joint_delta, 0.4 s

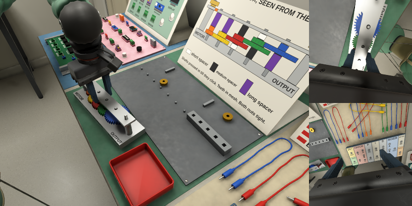R joints 135 67 -109 103 -68 108 -144, 659 -479 282, 0 0 -100, 0 -100 0, 110. L joints 113 38 -98 132 108 -83 12, 511 46 75, 0 0 -100, -99 -17 0, 33. Torso joints 483. Camera 421 -437 485, 34 63 -70, 86 -51 -4

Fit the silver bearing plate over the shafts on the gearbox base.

L499500499499499500499513
